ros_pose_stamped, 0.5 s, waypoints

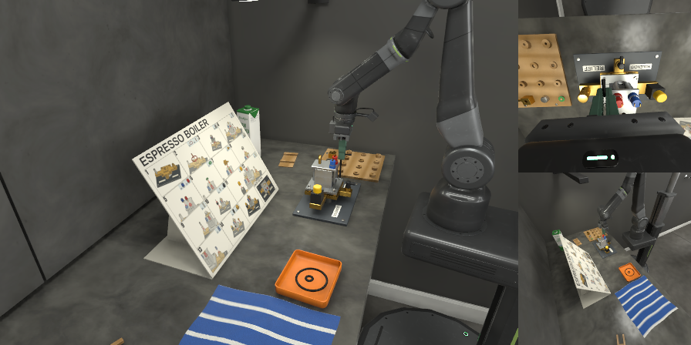R 418 -59 155, 0 1 -100, -19 98 1, 4. Base. Camera 83 992 664, 47 -75 -46, -86 -52 -4
pose: {position: {x: 0.4185, y: -0.0589, z: 0.1552}, orientation: {x: -0.096, y: 0.995, z: 0.004, w: 0.001}}
gripper: {position: 0.0042}
base: {forward: 0.0000, left: 0.0000, turn_left: 0.000}

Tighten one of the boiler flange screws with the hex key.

pose: {position: {x: 0.4184, y: -0.0593, z: 0.1606}, orientation: {x: -0.465, y: 0.885, z: 0.005, w: -0.002}}
gripper: {position: 0.0000}
